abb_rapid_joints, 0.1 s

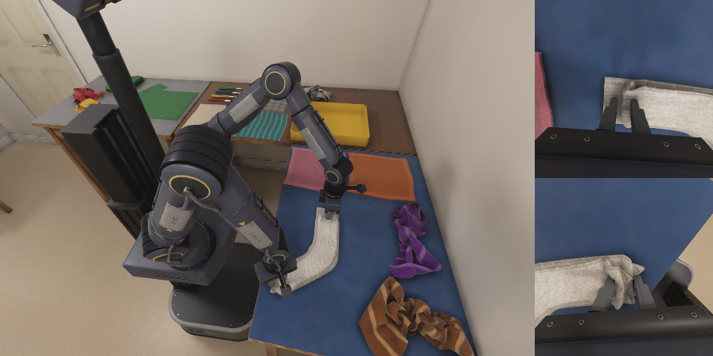R joints -21 33 -25 131 -19 18 78, 340 -195 815, 2 2 -100, -86 -50 -3, 30. L joints -19 53 -4 90 -23 45 32, 502 68 819, 0 0 -100, -3 -100 0, 19. Torso joints 492. Base. Camera 387 -501 1589, -13 68 -72, 99 13 -5
T_ROB_R: MoveAbsJ [-21.4,33.0,-24.7,130.6,-18.5,18.3,77.5], vmax, fine, tool0;
T_ROB_R: g_MoveTo 30.5;
T_ROB_L: MoveAbsJ [-18.5,53.0,-3.9,89.8,-22.8,45.4,31.8], vmax, fine, tool0;
T_ROB_L: g_MoveTo 19.0;
Set_torso [491.5];
Set_base [0.0,0.0,0.0];

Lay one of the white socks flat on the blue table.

T_ROB_R: MoveAbsJ [-22.1,33.9,-24.8,129.7,-18.3,19.0,78.1], vmax, fine, tool0;
T_ROB_R: g_MoveTo 23.0;
T_ROB_L: MoveAbsJ [-18.5,53.2,-3.9,89.8,-22.8,45.3,31.9], vmax, fine, tool0;
T_ROB_L: g_MoveTo 18.9;
